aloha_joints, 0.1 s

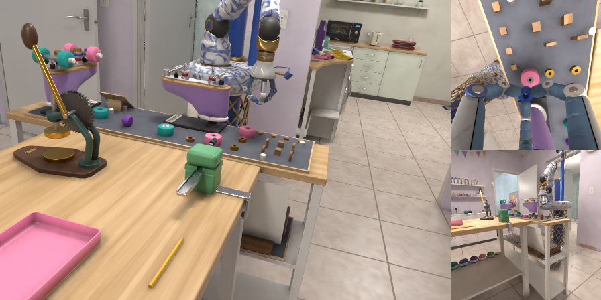R joints -65 42 -35 99 31 48 56, 431 311 917, 1 0 -100, 77 -64 0, 19, tips 0 -17 132, 15 8 132, -16 9 132. Torso joints 572. Base. Camera 1644 563 1246, -88 -26 -39, -32 94 10
[-1.141, 0.738, -0.606, 1.735, 0.541, 0.832, 0.978, 0.13, 0.000, -0.017, 0.132, 0.015, 0.008, 0.132, -0.016, 0.009, 0.132, 0.572, 0.000, 0.000, 0.000]

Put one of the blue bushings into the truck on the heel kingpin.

[-1.141, 0.601, -0.672, 1.808, 0.464, 0.894, 0.897, 0.03, 0.000, -0.006, 0.124, 0.000, 0.000, 0.120, 0.000, 0.000, 0.120, 0.571, 0.000, 0.000, 0.000]
